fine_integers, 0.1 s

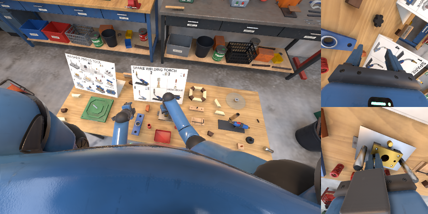R 462 23 62, 0 0 -100, 50 -87 0, 8. L 421 282 137, 63 12 -77, 71 31 63, 65. Base. Camera 90 10 923, 43 7 -90, 17 -99 0
46184,2268,6228,30347,8043,-3,761,42102,28192,13681,14580,21222,6676,6486,0,0,0

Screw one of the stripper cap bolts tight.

46245,2586,6202,31395,188,-13,0,42133,28183,13682,14589,21197,6674,6485,17,8,2
